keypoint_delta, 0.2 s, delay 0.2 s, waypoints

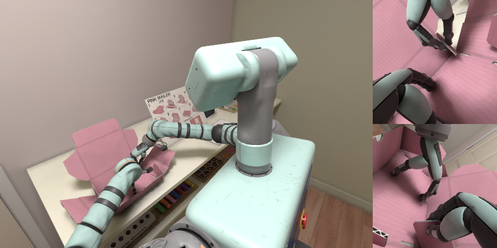R -224 575 676, -12 99 11, -89 -6 -46, 0, tips 9 34 104, 18 43 105, 3 45 104. L -248 618 583, 5 99 9, 67 3 -74, 74, tips 11 5 104, 18 -83 105, 4 -82 105. Base. Camera 632, 0 47 88, 100 0 0

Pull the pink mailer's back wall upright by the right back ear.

R498510490499502495497500500t510525487i498481490m501492497 L495513501506496501510503492t502494502i500500500m499496502 B500500500
